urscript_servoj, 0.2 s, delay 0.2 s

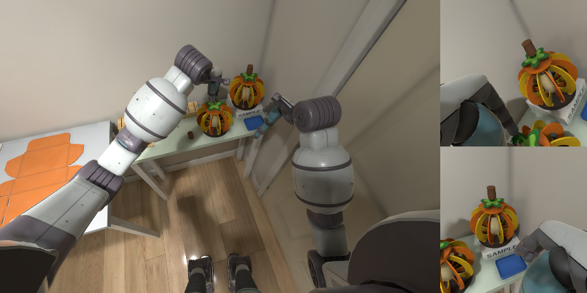R joints 10 13 1 133 15 -93 49, 537 -196 211, 12 46 -88, 88 -46 -12, 119, tips 21 -14 152, 30 130 154, 6 130 155. L joints 46 18 -42 105 21 -85 29, 688 -16 211, 2 0 -100, -95 31 -2, 5, tips 22 -40 153, 24 -75 155, 9 -55 84. Torso joints 554. Base. Camera 114 -4 758, 51 -3 -86, -6 -100 0
servoj([0.1765, 0.2244, 0.0094, 2.3253, 0.2676, -1.6182, 0.8583]) # right
rq_move(0) # right
set_thumb([0.021, -0.014, 0.152]) # right
set_index([0.030, 0.130, 0.154]) # right
set_middle([0.006, 0.130, 0.155]) # right
servoj([0.8057, 0.3221, -0.7247, 1.8380, 0.3692, -1.4779, 0.5038]) # left
rq_move(245) # left
set_thumb([0.022, -0.040, 0.153]) # left
set_index([0.024, -0.075, 0.155]) # left
set_middle([0.009, -0.055, 0.084]) # left
set_torso([0.554])
set_base([0.000, 0.000, 0.0000])

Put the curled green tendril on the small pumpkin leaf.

servoj([0.7999, 0.3241, -0.7257, 1.8342, 0.3666, -1.4686, 0.5023]) # left
rq_move(255) # left
set_thumb([0.023, -0.045, 0.152]) # left
set_index([0.024, -0.071, 0.154]) # left
